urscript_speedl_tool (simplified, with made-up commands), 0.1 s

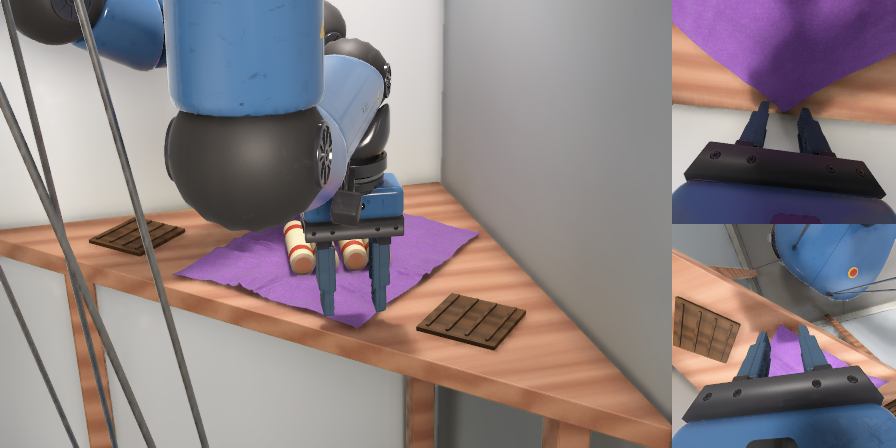R 5 451 876, 0 100 0, -99 0 -13, 41. L -42 450 1212, -4 95 32, -99 0 -13, 42. Base. Camera 1243, -1 39 92, 100 3 0

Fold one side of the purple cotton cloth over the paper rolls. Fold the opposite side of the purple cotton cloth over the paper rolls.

right: speedl(in_tool([-0.004, -0.005, 0.060, 0.00, 0.00, 0.00]), a=5)
right: rq_move(144)
left: speedl(in_tool([-0.005, 0.007, 0.057, -0.01, -0.18, 0.00]), a=5)
left: rq_move(142)
set_base([0.000, 0.000, 0.00])
